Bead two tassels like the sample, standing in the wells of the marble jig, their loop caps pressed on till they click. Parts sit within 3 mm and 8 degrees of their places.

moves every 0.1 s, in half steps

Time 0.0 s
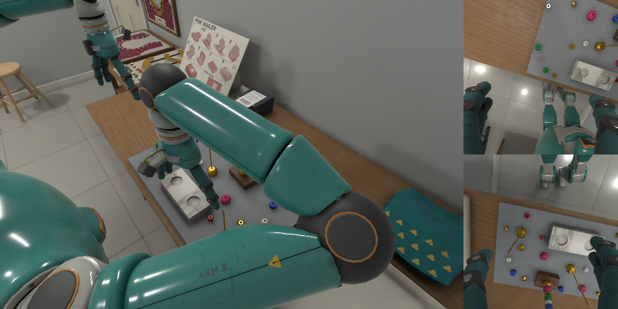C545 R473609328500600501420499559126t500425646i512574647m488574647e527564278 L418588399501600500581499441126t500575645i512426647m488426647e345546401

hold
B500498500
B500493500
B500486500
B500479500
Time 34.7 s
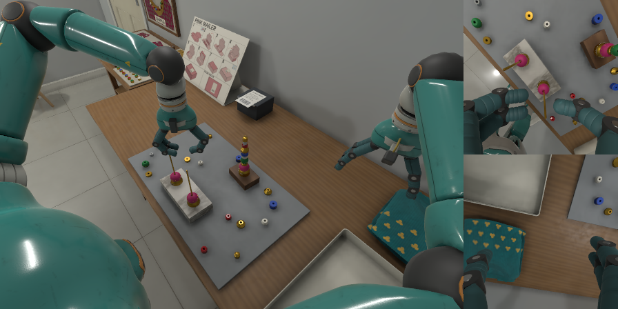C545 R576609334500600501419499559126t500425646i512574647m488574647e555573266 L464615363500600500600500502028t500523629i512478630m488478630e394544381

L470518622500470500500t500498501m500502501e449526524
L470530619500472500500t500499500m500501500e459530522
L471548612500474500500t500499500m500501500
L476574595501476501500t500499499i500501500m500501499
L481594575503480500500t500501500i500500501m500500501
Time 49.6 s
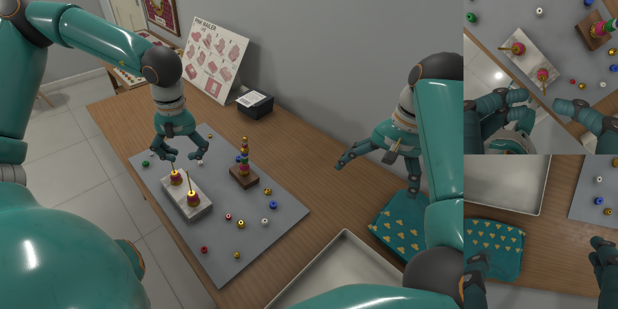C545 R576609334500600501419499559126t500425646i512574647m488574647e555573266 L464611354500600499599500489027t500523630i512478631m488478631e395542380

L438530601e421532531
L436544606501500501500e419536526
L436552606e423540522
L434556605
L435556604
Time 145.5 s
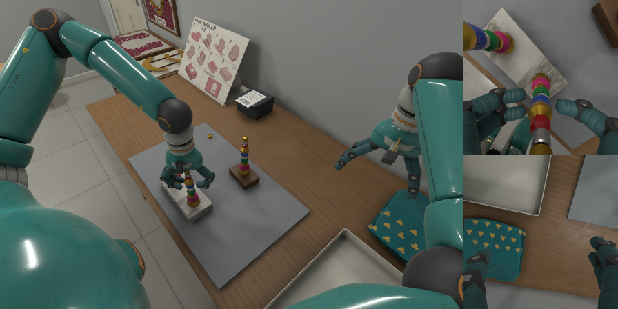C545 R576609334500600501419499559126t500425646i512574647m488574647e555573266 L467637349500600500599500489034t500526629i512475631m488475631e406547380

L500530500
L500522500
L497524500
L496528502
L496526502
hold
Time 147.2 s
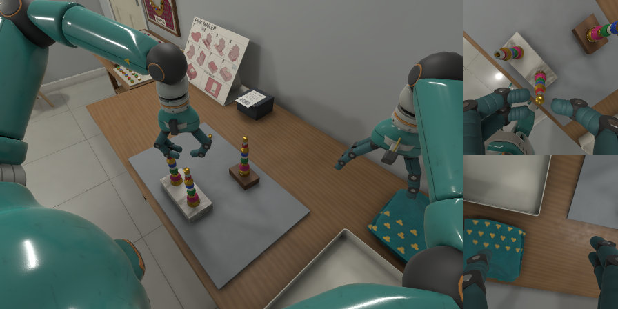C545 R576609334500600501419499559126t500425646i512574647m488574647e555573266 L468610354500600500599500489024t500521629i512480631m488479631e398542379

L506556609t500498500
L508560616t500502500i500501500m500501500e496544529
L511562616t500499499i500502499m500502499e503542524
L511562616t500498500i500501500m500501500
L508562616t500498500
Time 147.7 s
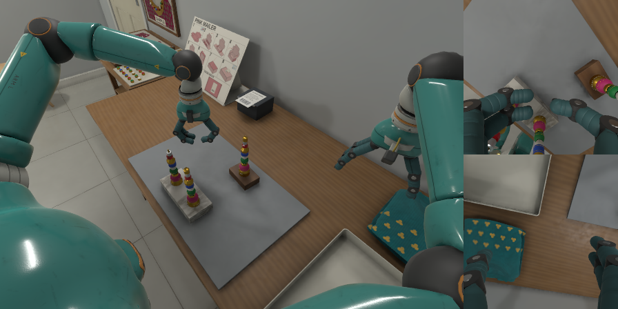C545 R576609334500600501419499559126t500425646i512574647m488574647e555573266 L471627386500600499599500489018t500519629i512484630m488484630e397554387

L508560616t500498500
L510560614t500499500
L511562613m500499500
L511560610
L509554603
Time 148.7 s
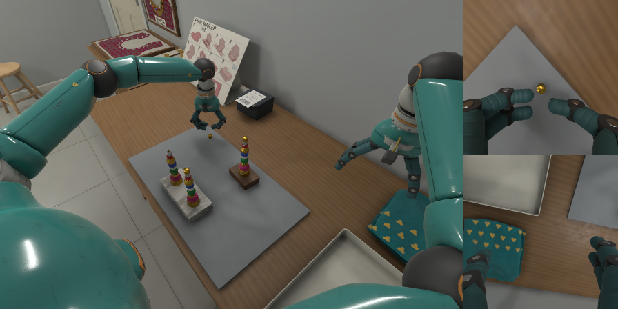C545 R576609334500600501419499559126t500425646i512574647m488574647e555573266 L474650429500600500599500489017t500517629i512484631m488483631e411578391

hold
hold
hold
L500514500
L503532500
L503548500
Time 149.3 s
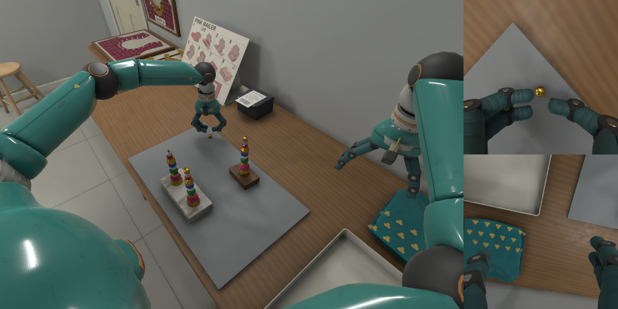C545 R576609334500600501419499559126t500425646i512574647m488574647e555573266 L474654429500600500599500489017t500517629i512484631m488483631e411580391

L503554500t500496500i500504500m500504500e511524499
L500544500t500495500i500505500m500505500e511518499
L500528500i500505500m500505500
L499514499t500497500i500505500m500505500
Lt500497500i500505500m500505500
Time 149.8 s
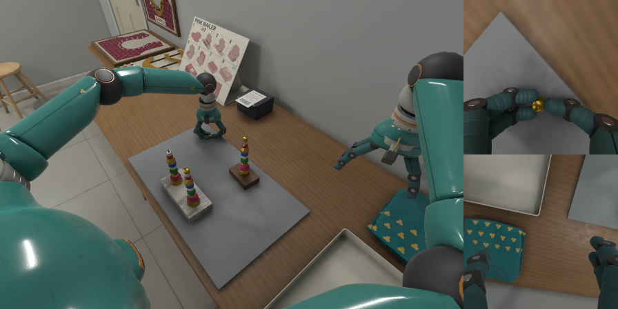C545 R576609334500600501419499559126t500425646i512574647m488574647e555573266 L474661429500600500599500490007t500513629i512489631m488489630e413584391

Lt500501500i500501500m500501500
L500506500499500501500t500500499i500501499m500500499
Lt500499499m500500499
Lt500497499i500502500m500502500
Li500502500m500502500
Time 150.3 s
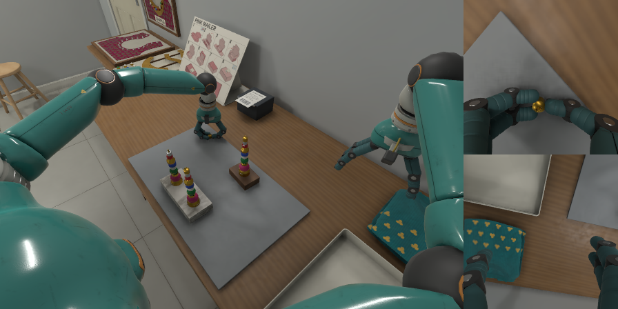C545 R576609334500600501419499559126t500425646i512574647m488574647e555573266 L474662429500600500599500490006t500513628i512490630m488489630e413584391

hold
L500502500
L500494497
L497480492
L489458471
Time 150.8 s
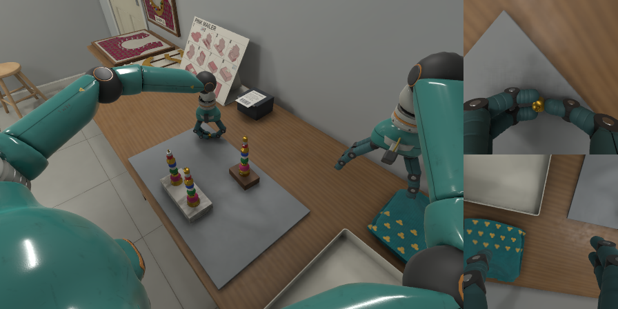C545 R576609334500600501419499559126t500425646i512574647m488574647e555573266 L474659428500600500599500490005t500512629i512490631m488489630e412583391

L481442447
L473432426
L469426412
L467422408
L467422408e446438488
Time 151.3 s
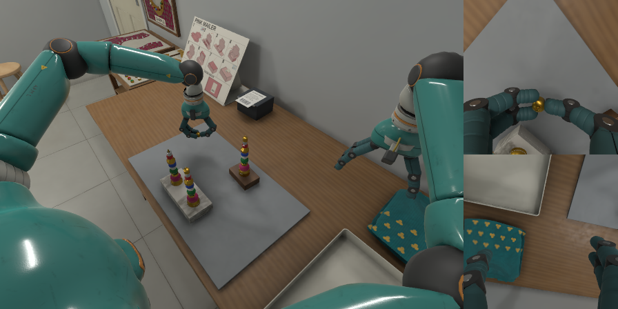C545 R576609334500600501419499559126t500425646i512574647m488574647e555573266 L466640406500600501599500489005t500512629i512490631m488489630e397565391

L466424407e450440484
L466424407e452444481
L467424405e455452481
L467426405497500500500e462456479
L467430408
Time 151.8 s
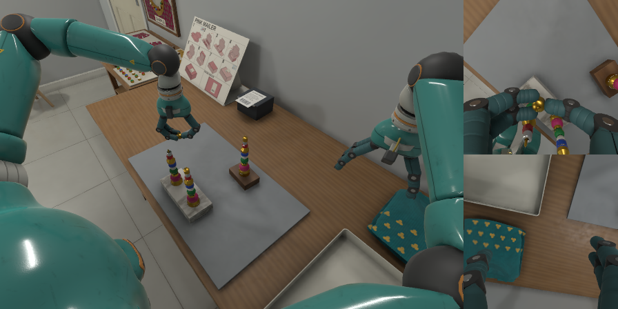C545 R576609334499600501419499559126t500425646i512574647m488574647e555573266 L458622384500600501599500489005t500512629i512490631m488489630e384551386

L469440415
L477462436
L487482458
L493494480
hold
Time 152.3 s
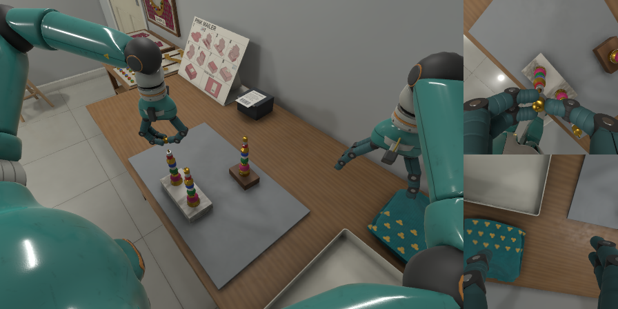C545 R576609334500600501419499559126t500425646i512574647m488574647e555573266 L452613369500600500599500489005t500512629i512490631m488489630e380546383

L500500500
hold
L500502500
L501514499
L501526499
L501530499
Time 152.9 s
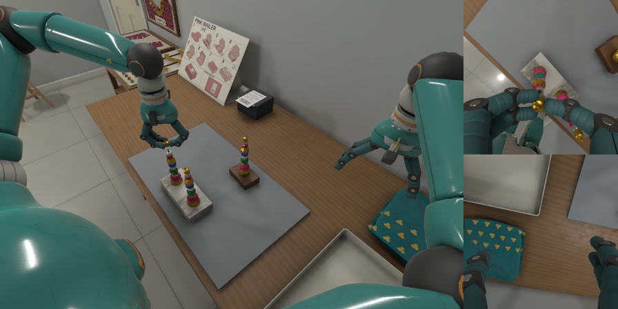C545 R576609334500600501419499559126t500425646i512574647m488574647e555573266 L452616368500600500599500489005t500512629i512490631m488489630e380547384

L499526499
L499522499e503502500
L500518500t500499500i500502499
Li500501500m500501500
Lt500501500i500499500m500499500
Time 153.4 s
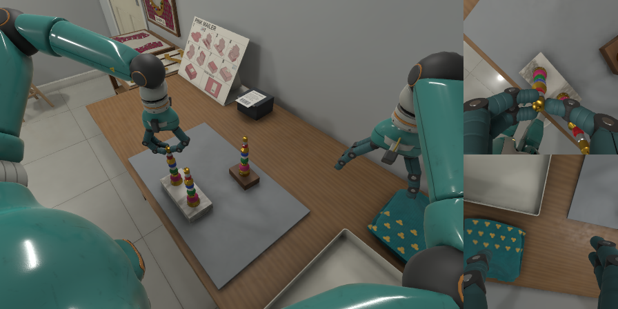C545 R576609334500600501419499559126t500425646i512574647m488574647e555573266 L452621368500600500599500489006t500513629i512490631m488489631e381548384

Lt500502500i500498500m500498500
Lt500504500i500496500m500496500
Lt500504500i500496500m500496500
Lt500502500
Lt500501500i500497500m500498500
L499508501t500506500i500492500m500493500
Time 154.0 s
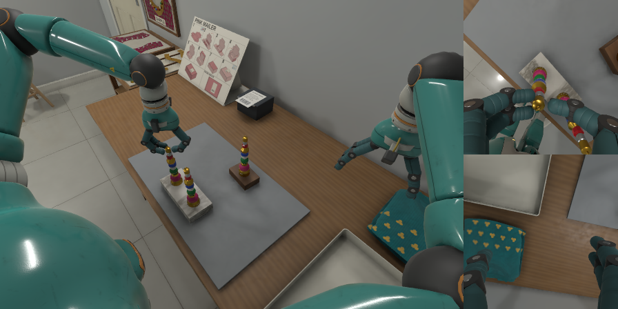C545 R576609334500600501419499559126t500425646i512574647m488574647e555573266 L452621368500600500599500489015t500517629i512485631m488485631e381548384

L497520503t500509500i500490500m500490500
L497542503
L499566501
L500572500
L500558500e516516509
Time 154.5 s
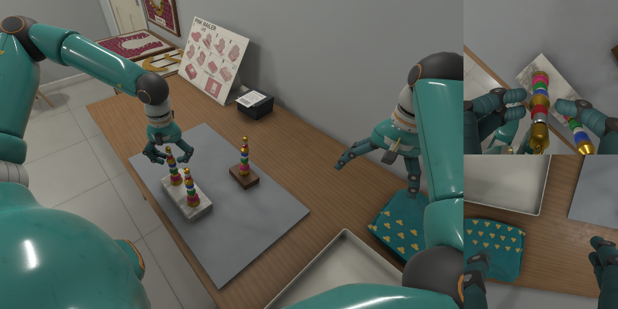C545 R576609334500600501419499559126t500425646i512574647m488574647e555573266 L452632369500600500599500489033t500525629i512476631m488475631e383553387

L500540500
L500528500
L499524499
L497524500
L497528500
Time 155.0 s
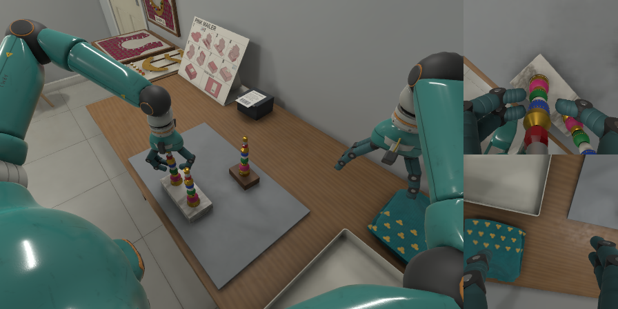C545 R576609334500600501419499559126t500425646i512574647m488574647e555573266 L452639369501600500599499489034t500526629i512475631m488475631e385554388

hold
hold
hold
L493508502
L493484502
L499442501
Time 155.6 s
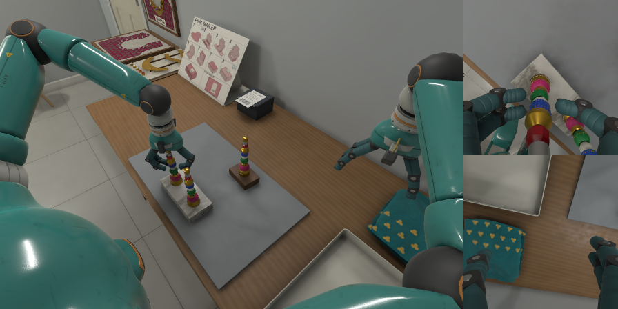C545 R576609334500600501419499559126t500425646i512574647m488574647e555573266 L452638369500600499599500489034t500526629i512475631m488475631e384554388

L501398501t500504501i500496500m500497500e476460478
L501374499t500509504i500488506m500488506e475450471
L500372500t500512510i500488510m500488510
L502376510t500512511i500490509
L502388518i500493506m500494506e495486490
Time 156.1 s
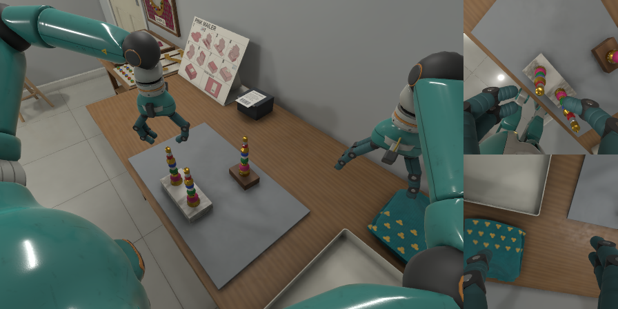C545 R576609334500600501419499559126t500425646i512574647m488574647e555573266 L452607370500600500599500489058t500538638i512462640m488463640e378544382

L502416518t500504503e501494496
L501448514
L502476507
L501492501500498500500
L500500500
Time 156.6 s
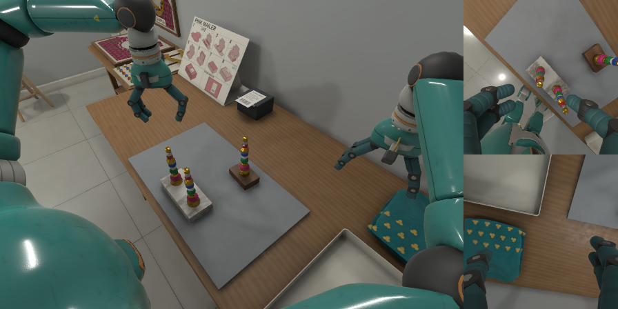C545 R576609334500600501419499559126t500425646i512574647m488574647e555573266 L452594372500600500599500490066t500542642i512458643m488459642e379543381

hold
hold
hold
hold
hold
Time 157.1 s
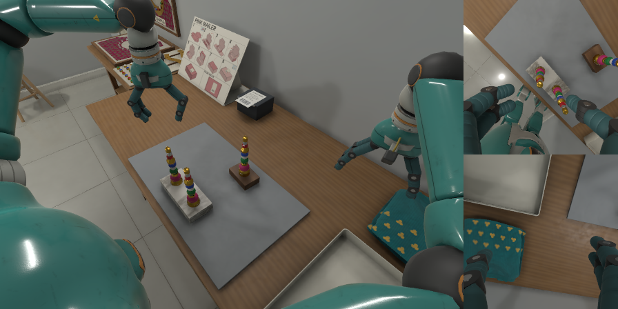C545 R576609334500600501419499559126t500425646i512574647m488574647e555573266 L452594372500600500599500490066t500542641i512458643m488459642e378543381

hold
hold
hold
hold
hold
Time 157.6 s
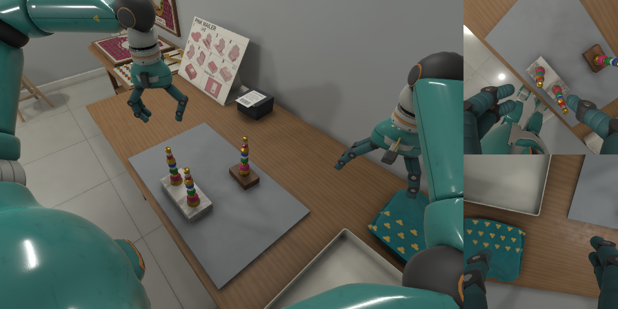C545 R576609334500600501419499559126t500425646i512574647m488574647e555573266 L452594372500600500599500490066t500542641i512458643m488459642e378543381

done
